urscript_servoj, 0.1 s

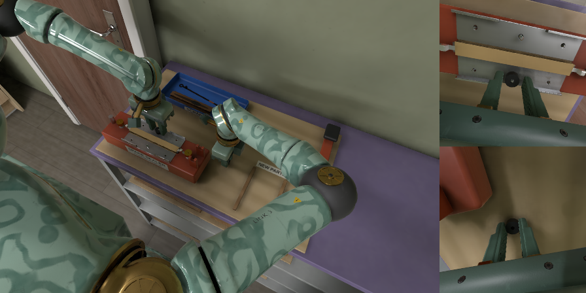R joints 98 38 -108 103 -120 87 -48, 470 -174 27, -1 0 -100, 100 -1 -1, 20. L joints 118 14 -119 103 127 -75 98, 439 42 95, 0 0 -100, 5 100 0, 30. Torso joints 314. Base. Camera 101 -322 739, 48 23 -85, 44 -90 1
servoj([1.7074, 0.6621, -1.8801, 1.8031, -2.0862, 1.5154, -0.8463]) # right
rq_move(209) # right
servoj([2.0619, 0.2478, -2.0833, 1.7915, 2.2107, -1.3011, 1.7064]) # left
rq_move(186) # left
set_torso([0.314])
set_base([0.000, 0.000, 0.0000])

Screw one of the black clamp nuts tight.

rq_move(254) # right
servoj([2.1354, 0.2037, -2.1728, 1.7893, 2.2594, -1.1961, 2.1417]) # left
set_base([0.000, 0.000, 0.0001])
